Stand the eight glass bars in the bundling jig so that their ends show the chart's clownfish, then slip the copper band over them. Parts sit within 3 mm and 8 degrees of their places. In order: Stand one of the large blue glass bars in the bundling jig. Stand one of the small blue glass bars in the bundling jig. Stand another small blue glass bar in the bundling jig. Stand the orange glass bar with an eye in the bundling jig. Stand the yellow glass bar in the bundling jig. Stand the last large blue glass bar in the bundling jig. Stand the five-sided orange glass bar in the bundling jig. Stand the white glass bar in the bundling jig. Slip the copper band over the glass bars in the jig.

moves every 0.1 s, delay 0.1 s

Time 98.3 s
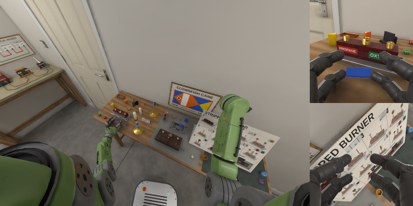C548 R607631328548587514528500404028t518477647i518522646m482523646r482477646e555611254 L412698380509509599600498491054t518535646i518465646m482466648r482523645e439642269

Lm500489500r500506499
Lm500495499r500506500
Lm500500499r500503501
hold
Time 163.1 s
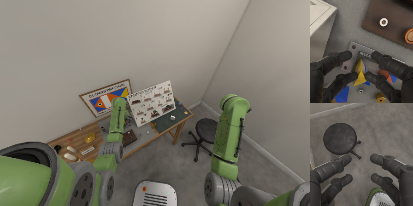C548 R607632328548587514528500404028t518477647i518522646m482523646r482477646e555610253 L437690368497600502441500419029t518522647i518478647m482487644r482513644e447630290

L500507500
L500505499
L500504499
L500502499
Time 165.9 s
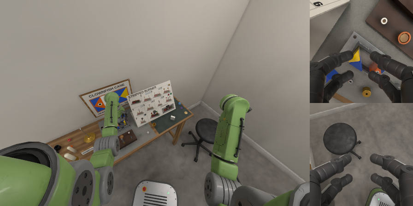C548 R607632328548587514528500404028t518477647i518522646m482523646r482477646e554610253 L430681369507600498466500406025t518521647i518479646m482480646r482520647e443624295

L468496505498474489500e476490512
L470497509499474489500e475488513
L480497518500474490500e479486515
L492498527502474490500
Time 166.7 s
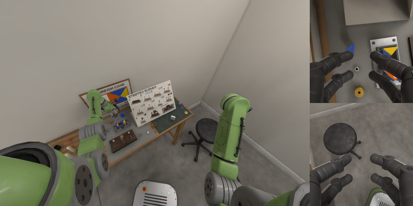C548 R608631328548586514528500404028t518477647i518522646m482523646r482477646e555610253 L419679387536592516543499410026t518521647i518479647m482479646r482521647e427614306

L511498517505482494500
L509499512505487496500
L506500506503493498500
L502499502
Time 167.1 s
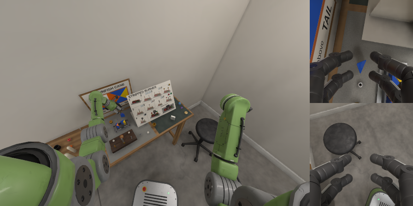C548 R608631328548586514528500404028t518477647i518522646m482523646r482477646e555610253 L423678395537588530563499423026t518521647i518479647m482479646r482521647e429616305

hold
hold
L502510499
L502521499501501500500
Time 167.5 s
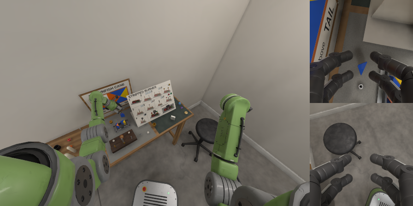C548 R608631328548587514528500404028t518477647i518522646m482523646r482477646e555610253 L423679395537588531564500423026t518521647i518479647m482479646r482521647e429616305

L502525500501502500500
L501524500
L501521499
L501515498
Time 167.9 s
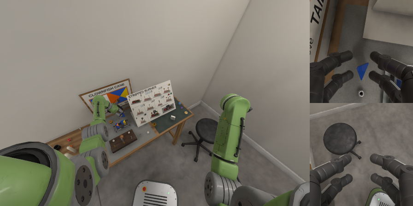C548 R608631328548587514528500404028t518477647i518522646m482523646r482477646e555610253 L423690395538587530562500422026t518521647i518479647m482479646r482521647e428617307

L501506498
hold
L500499499
L500499499
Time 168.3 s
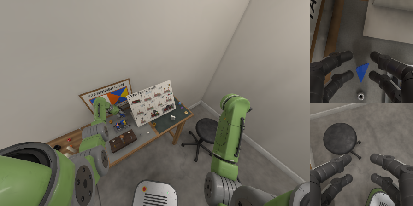C548 R608631328548586514528500404028t518477647i518522646m482523646r482477646e555610253 L424693395538587530562500422026t518521647i518479647m482479646r482521647e428617307

Lm500504501r500496501
Lm500508497r500492497
Lm500508497r500491497
Lm500508497r500492497
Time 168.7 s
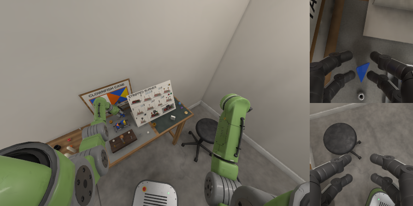C548 R608631328548587514528500404028t518477647i518522646m482523646r482477646e555610253 L423693395538587530562500422026t518521647i518479647m482485645r482515645e428617307

Lm500507497r500492497
Lm500507497r500492497
Lm500508497
hold
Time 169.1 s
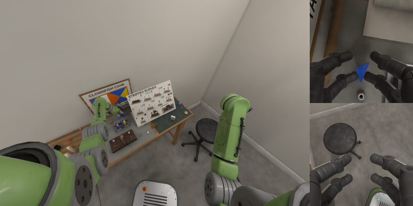C548 R608631328548587514528500404028t518477647i518522646m482523646r482477646e555610253 L423693395538587530562500422026t518521647i518479647m482488643r482511644e428617307

hold
Lm500507497r500493497
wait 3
L501486499
L501473498500499500500
L502463492501495499500
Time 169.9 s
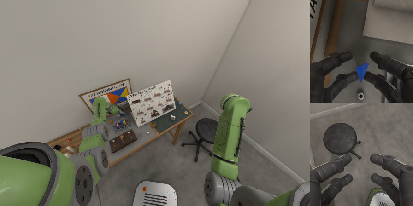C548 R608631328548586514528500404028t518477647i518522646m482523646r482477646e555610253 L424691395538587530563500422026t518521647i518479647m482489643r482511644e429617306

L505460483501491498500
L509469469501490498500e515518461
L513482457501490499500e519524453
L514494453500490498500
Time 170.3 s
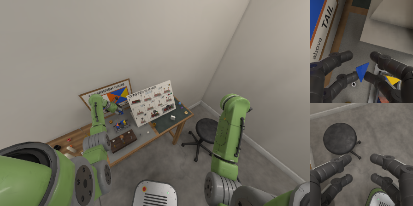C548 R608631328548586514528500404028t518477647i518522646m482523646r482477646e555610253 L425676388535586536571501430026t518521647i518479647m482489643r482511644e433622294

L512503457500490498500
L509513468500493499500
L505520481500496499500
L502521491500498499500
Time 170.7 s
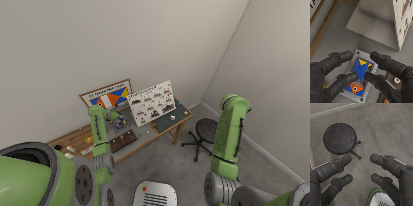C548 R607631328548587514528500404028t518477647i518522646m482523646r482477646e555611254 L430677372530585542580501441026t518521647i518479647m482489643r482511644e441631275

L501517497
L500509499
hold
hold
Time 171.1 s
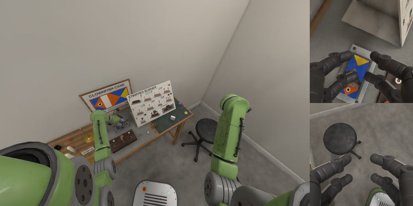C548 R608632328548587514528500404028t518477647i518522646m482523646r482477646e555611253 L431684369530585543581500442026t518521647i518479647m482489643r482511644e442633272

L501499498
hold
hold
L502502499
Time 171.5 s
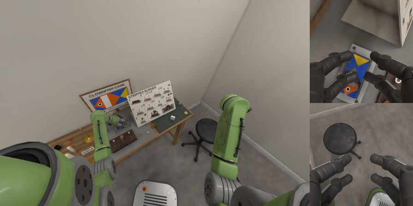C548 R607631328548587514528500404028t518477647i518522646m482523646r482477646e555611254 L431684369530585543581500442026t518521647i518479647m482489643r482511644e442633272

L504504499501500499500
L503505498
L501505499
L501507499
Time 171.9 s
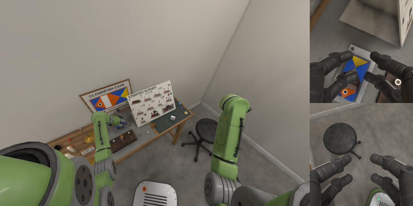C548 R608632328548587514528500404028t518477647i518522646m482523646r482477646e555611253 L432686369531585543581500442026t518521647i518479647m482489643r482511644e443634271

L501508499
L501508499
L501507499
L501506499
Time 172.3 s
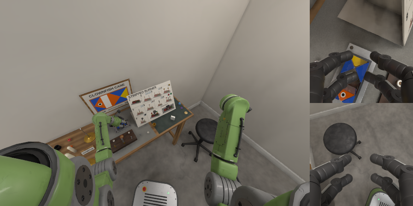C548 R608631328548587514528500404028t518477647i518522646m482523646r482477646e555611254 L432690369531585543581500442026t518521647i518479647m482489643r482511644e443635271

L501504499
hold
hold
hold
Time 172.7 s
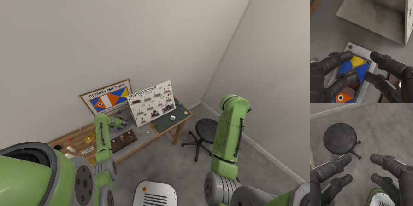C548 R608631328548587514528500404028t518477647i518522646m482523646r482477646e555611254 L432692369531585543581500442026t518521647i518479647m482489643r482511644e443635271

Lm500496499r500504499
hold
hold
Lm500495500r500505500
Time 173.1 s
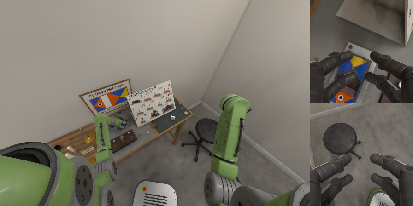C548 R608631328548587514528500404028t518477647i518522646m482523646r482477646e555611254 L432692369531585543581500442026t518521647i518479647m482486642r482514643e443635271

L500500499m500496502r500505502
Lm500499502r500501502
Lm500502501
Lm500501501r500499501
Lm500500501r500500501
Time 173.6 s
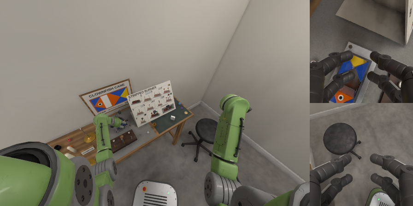C548 R608631328548587514528500404028t518477647i518522646m482523646r482477646e555611254 L432692369531585543581500442026t518521647i518479647m482484644r482517645e443635271

Lr500501501
Lm500499501
Lm500499502r500500501
L500498499
L500495499
L500490499
L500485499
L500482499
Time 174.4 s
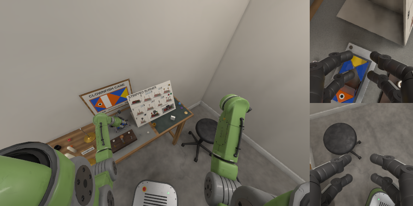C548 R608631328548587514528500404028t518477647i518522646m482523646r482477646e555611254 L432690369531585543581500442026t518521647i518479647m482482647r482518647e443635271

L500482499
L500484499
L500491499
L500497499
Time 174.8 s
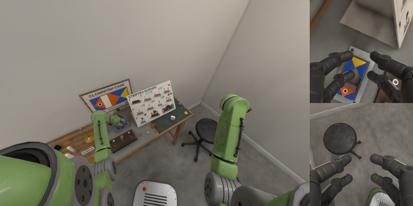C548 R608631328548587514528500404028t518477647i518522646m482523646r482477646e555611254 L432683369531585543582500442026t518521647i518479647m482482647r482518647e443633271

hold
hold
L490495494500495500500t500502500i500499500m500496500r500504500
L479489488500489500500t500507500i500493500m500490500r500510500
L470485482501484500500t500512500i500488500m500485500r500515500
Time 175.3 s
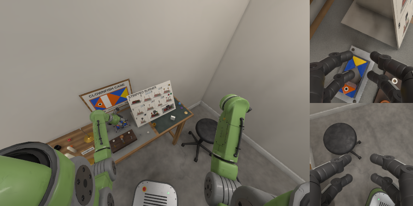C548 R608632328548587514528500404028t518477647i518522646m482523646r482477646e555611253 L430681368530585544583500445026t518521647i518479647m482481647r482519647e443633270

L462482478501480501500t500511500i500488500r500513500
L456480475500477501500
L453478473500475500500
L451478471500474500500
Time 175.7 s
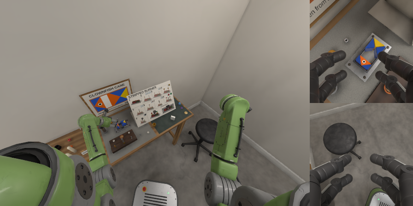C548 R608631328548587514528500404028t518477647i518522646m482523646r482477646e555611254 L414674360515584552596501471051t518534647i518467647m482467647r482533647e444632262

L450479470500473501500e503499490
L450480470500473501500e502500492
L450482469500472501500e500498495
L449485468500472501500e498497498
